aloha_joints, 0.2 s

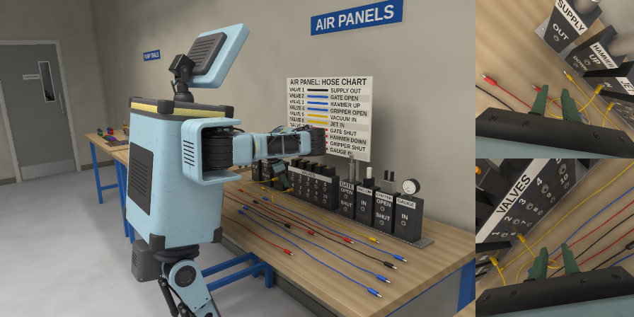R joints 97 11 -100 97 -120 79 -59, 481 17 983, 42 0 -91, -45 -87 -21, 27. L joints 100 69 -102 114 -116 62 -97, 483 360 991, 43 0 -90, 46 -86 22, 26. Torso joints 507. Base. Camera -471 -1133 1471, 51 82 -24, 84 -54 -5
[1.738, 1.205, -1.778, 1.985, -2.018, 1.078, -1.697, 0.23, 1.691, 0.186, -1.738, 1.686, -2.090, 1.387, -1.034, 0.24, 0.507, 0.000, 0.000, 0.000]

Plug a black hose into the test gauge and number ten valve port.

[1.725, 1.263, -1.776, 2.004, -2.062, 1.145, -1.585, 0.23, 1.684, 0.200, -1.743, 1.733, -2.079, 1.487, -0.874, 0.24, 0.507, 0.000, 0.000, 0.000]
